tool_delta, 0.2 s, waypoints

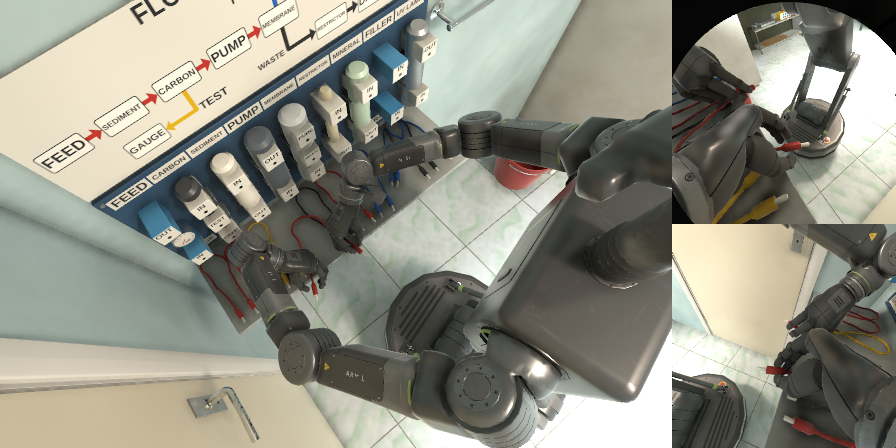R -55 934 305, 27 90 -34, -78 0 -63, 7, tips 15 35 124, 24 56 126, 6 57 126, -11 43 56, -22 42 51. L -171 967 207, 16 90 -40, -93 0 -37, 24, tips 15 -27 125, 24 -66 125, 6 -66 125, -10 -40 66, -22 -39 59. Base. Camera 972, -10 92 37, 99 11 0

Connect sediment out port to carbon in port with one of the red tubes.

R500500500500500499493t502511496i498492497m500496498r501499500l500500500 L500500500496499508501t500500500i500500500m500500500r500500500l500500500 B499500500
